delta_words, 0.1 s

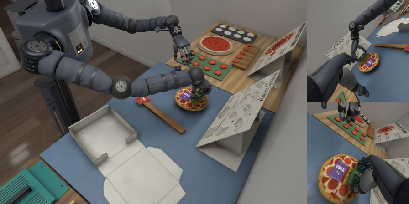R 247 746 778, -1 100 0, 65 1 76, 64, tips 15 7 125, 21 85 126, 4 85 125, -13 85 122, -27 82 109. L 169 669 967, 13 93 -34, -35 36 87, 96, tips 15 12 123, 21 -105 124, 4 -107 125, -13 -107 122, -28 -104 102. Base. Camera 821, 2 72 69, 100 -3 0

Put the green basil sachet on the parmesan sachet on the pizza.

R near 2 tipaway 0 close 14t501513500i500494500m500496500r500499500l500500500 L left 1 near 1t500500500i500500500m500500499r500500500l500500500 B500500500
